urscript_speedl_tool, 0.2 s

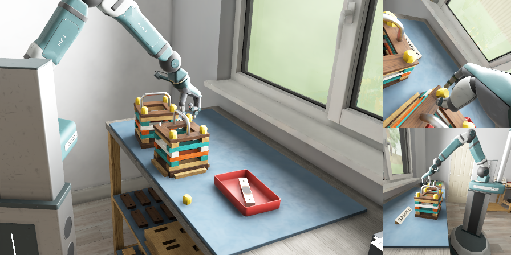R 7 537 1409, -5 99 -12, 80 11 59, 17, tips 15 24 125, 15 69 125, 7 43 74. Base. Camera 714, 1 38 92, 100 -3 0

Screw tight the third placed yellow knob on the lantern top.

speedl(in_tool([0.009, -0.004, 0.004, -0.28, -1.11, -1.42]), a=5)
rq_move(255)
set_thumb([0.001, -0.026, 0.000])
set_index([0.000, 0.004, -0.003])
set_middle([0.000, 0.000, 0.000])
set_base([0.000, 0.000, 0.00])
